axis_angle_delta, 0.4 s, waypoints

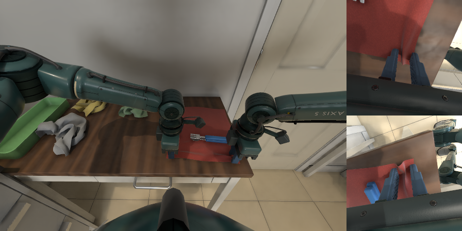R 367 -207 863, 0 0 -100, -100 9 0, 22. L 384 5 863, 1 0 -100, -100 8 -1, 22. Base. Head 0 42. Camera 112 0 1278, 74 0 -67, 0 -100 0

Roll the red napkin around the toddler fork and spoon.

right position: 0.5 0.0 -0.3; rotation: 0.06 0.94 0.34 0.3; gripper: 1.5
left position: 0.5 0.0 -0.3; rotation: 0.97 0.24 -0.09 0.5; gripper: 1.5
base: 0.0 0.0 0.0
